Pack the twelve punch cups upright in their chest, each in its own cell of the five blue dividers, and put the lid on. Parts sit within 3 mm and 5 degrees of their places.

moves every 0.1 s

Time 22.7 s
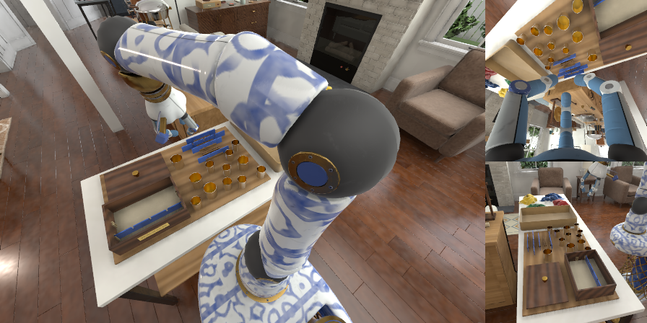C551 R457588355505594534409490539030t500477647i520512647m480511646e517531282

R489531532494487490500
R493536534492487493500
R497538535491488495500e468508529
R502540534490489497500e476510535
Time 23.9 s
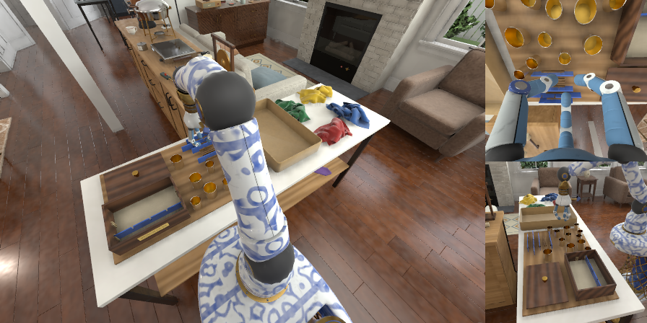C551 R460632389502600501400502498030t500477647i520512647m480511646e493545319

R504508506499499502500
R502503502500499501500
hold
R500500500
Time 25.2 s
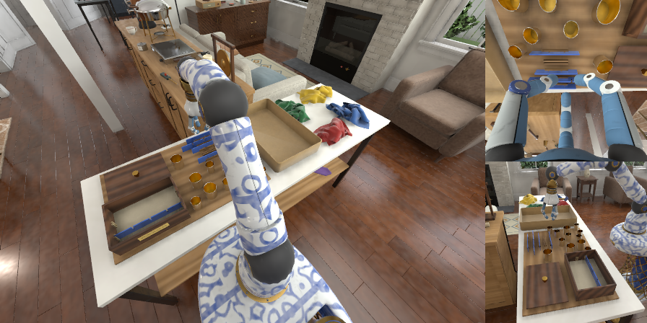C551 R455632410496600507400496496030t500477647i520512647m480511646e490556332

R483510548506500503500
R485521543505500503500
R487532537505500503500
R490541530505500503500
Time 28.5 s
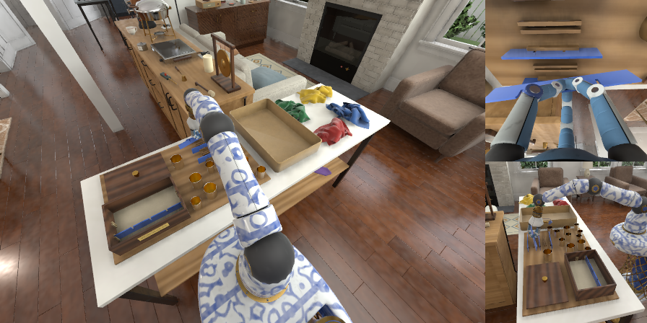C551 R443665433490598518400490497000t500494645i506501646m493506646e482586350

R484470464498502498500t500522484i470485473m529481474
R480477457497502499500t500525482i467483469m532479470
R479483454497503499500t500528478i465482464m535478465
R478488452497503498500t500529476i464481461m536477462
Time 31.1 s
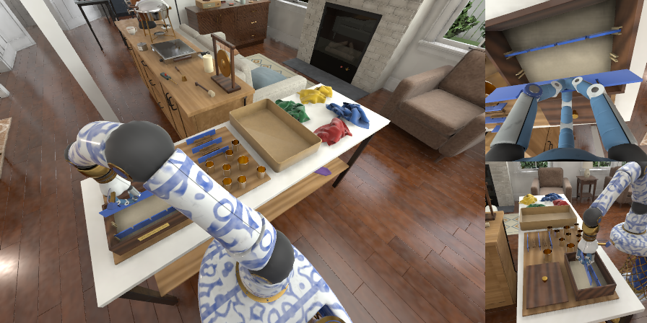C551 R399655336506600502402505517000t500493645i506501646m492506646e460555301

R500501500500502501500
R501503500500504503500
R501505500500505504500
R502505500500506505500
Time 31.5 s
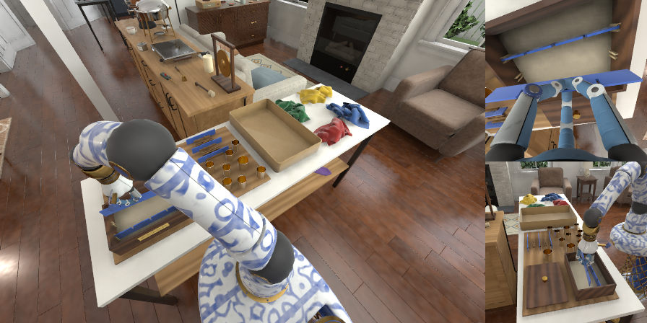C551 R399657335501600502403501523000t500493645i506501646m492506646e461554301

R502506501501507505500
R502507501501506504500
R501510500500502503500
R500511500500498501500
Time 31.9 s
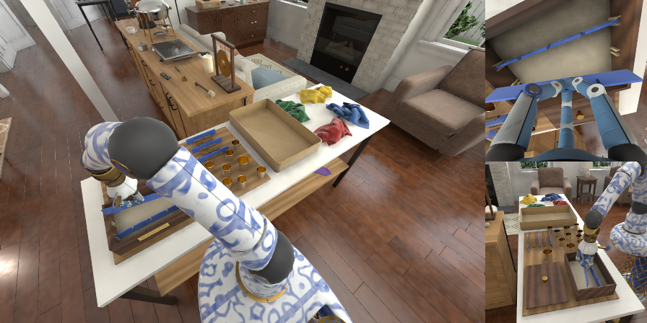C551 R399661336496600503404495529000t500493645i506501646m492506646e462553301

R500509499500495500500
R500506499500493500500
R501505499500493500500
R501504500500493500500
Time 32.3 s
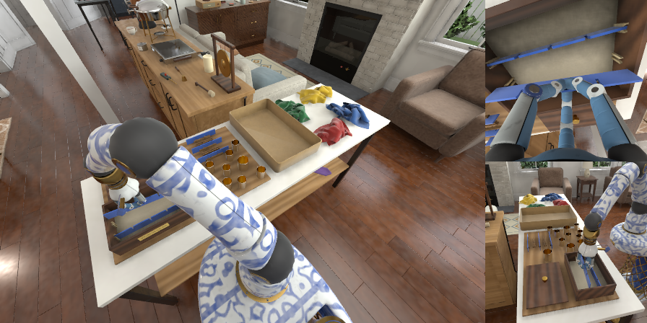C551 R399664335496600503402496519000t500493645i506501646m492506646e461555302

R501504500500493500500
R501504499500494500500
R501502499500496500500
R500501500
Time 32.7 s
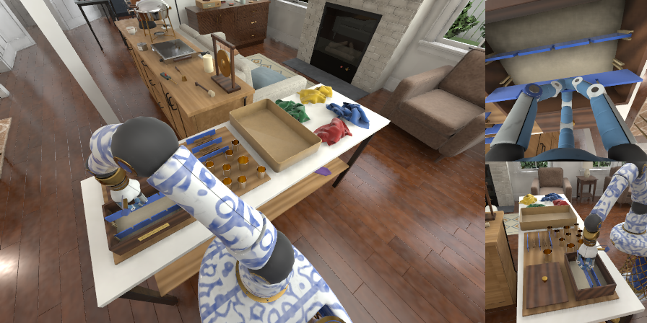C551 R400665335496600502401496512000t500493645i506501646m492506646e461555303

hold
hold
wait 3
R501501500500499501500
R501503500
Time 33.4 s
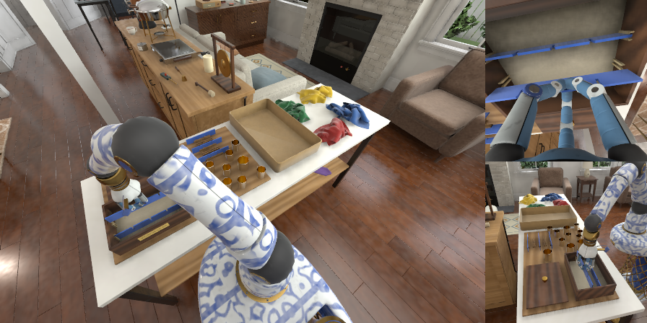C551 R400666335495600502401495511000t500493645i506501646m492506646e461555304

R500506500
R499508500
R500510500
R501512500
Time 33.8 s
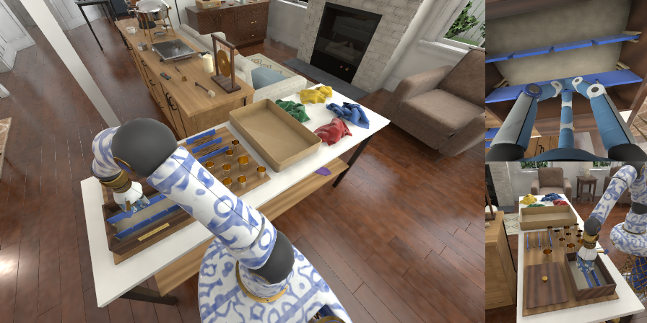C551 R400670335495600502401495511000t500493645i506501646m492506646e460556304

R500514500
R500515500
R500514500
R500511500
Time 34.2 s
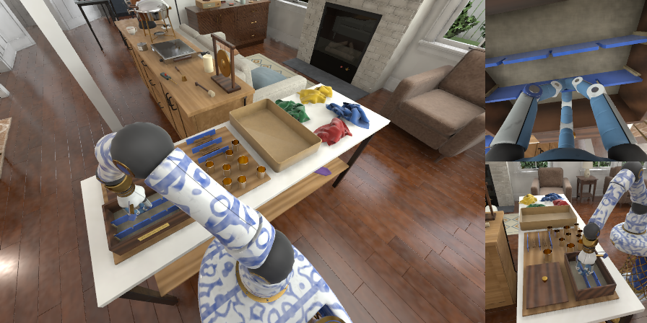C551 R400676335495600502401495511000t500493645i506501646m492506646e458559306

hold
R500502500
R500500500
hold
Rt500518489i476488482m523485482
Rt500506497i491496495m509494495
R500500500500501500500t500499500i501500500m499500500
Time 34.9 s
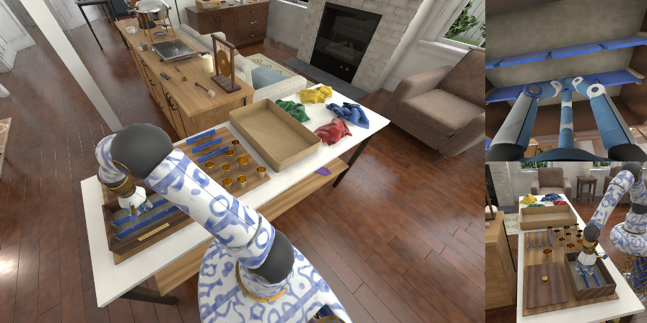C551 R400677335495600502401495511001t500492646i507501646m492506646e457560306

Ri501501500m499501500
Rt500499499i501501499m499501499
Rt500498499i501501499m499501499
R500499500t500495500i505504500m496502500
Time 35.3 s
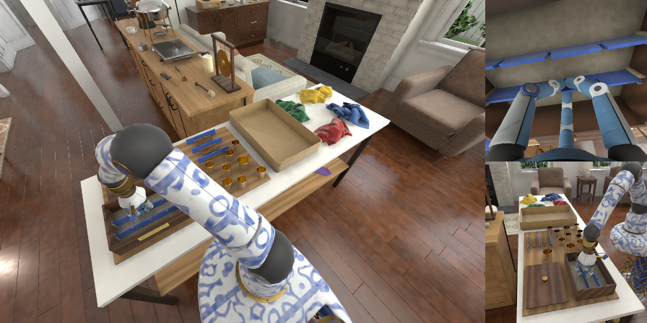C551 R400677335495600502401495512006t500490645i509502646m489508646e457560306

R500493500t500489501i510508500m489505500
R501485501t500489501i511508500m490504500
R508476510500503500500i507506500m494502500
R516472520500507499500t500496500
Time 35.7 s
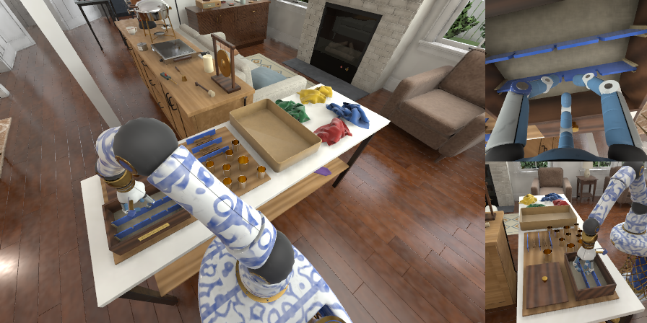C551 R402669338495600503401495515028t500478647i519511646m480512646e460557305

R524476530499510499500
R528483537499512499500
R531489541499513500500
R532493542499513500500
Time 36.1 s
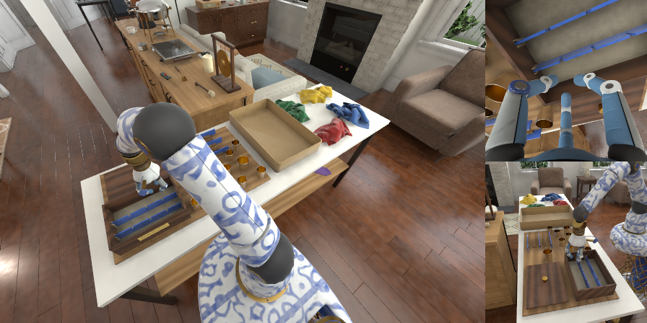C551 R415663354496600502406496533030t500477646i520511646m480512646e468553310

R532495542499513499500
R531497541499514499500
R532498542500514499500
R532499543500514499500
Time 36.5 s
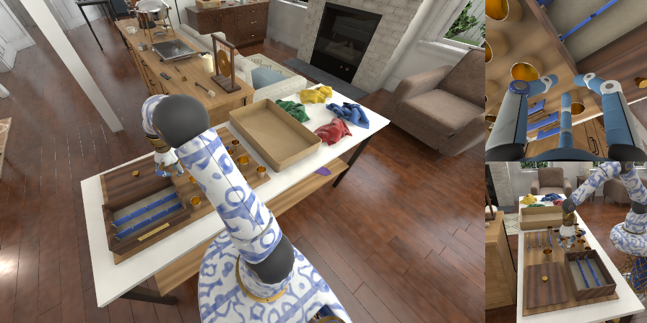C551 R429661373497600501415497552030t500477646i520511646m480512646e473554317

R532500541499513499500
R532501541500513499500
R532502542500514499500e504512518
R532503542500514499500
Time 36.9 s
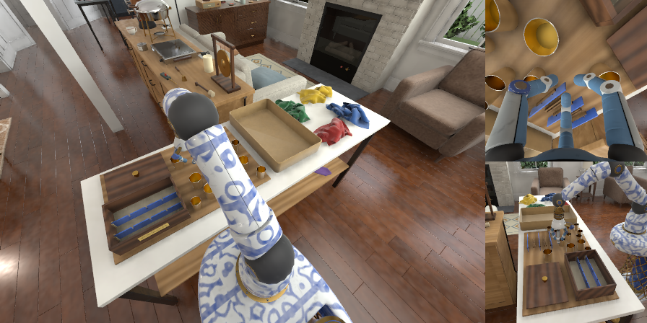C551 R443662391499600500427499569030t500477646i520511646m480512646e476558326

R531505541500513499500
R531507540500513500500
R530512539500513500500
R527515535500511499500
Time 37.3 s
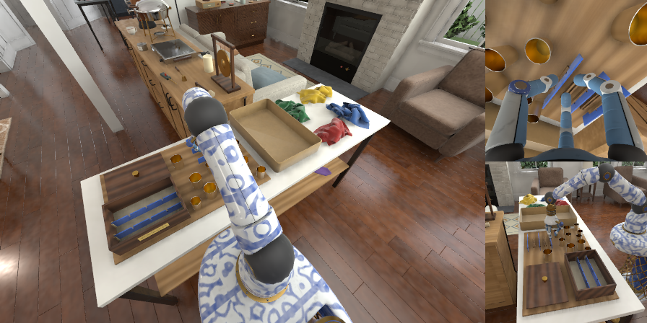C551 R457666408500600499442500582030t500477646i520511646m480512646e479567337

R519517525500508499500
R511516514501505500500
R504511506
R501506502
